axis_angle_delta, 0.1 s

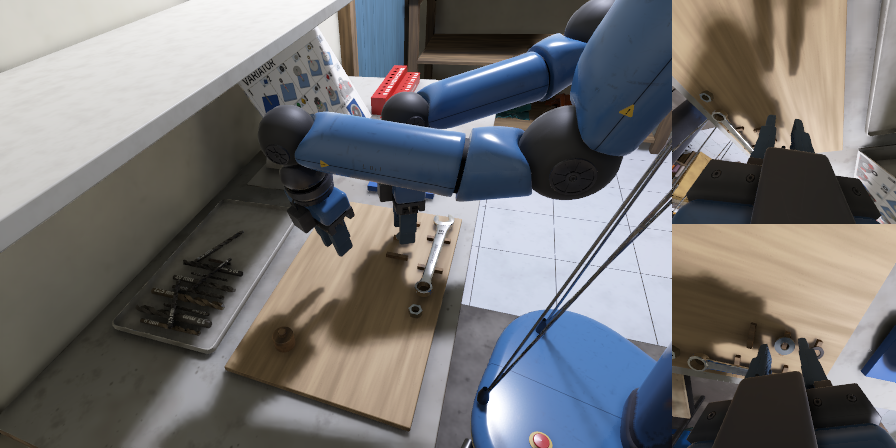R 422 143 40, 0 0 -100, 62 -79 0, 40. L 480 279 92, -7 -25 -97, 96 -28 0, 24. Base. Camera 164 693 544, 47 -62 -62, -84 -54 -9

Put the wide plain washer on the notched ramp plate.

right position: 0.0 0.0 -1.0; rotation: 0.81 -0.59 0.02 0.1
left position: 0.0 0.0 0.0
base: 0.0 0.0 0.0
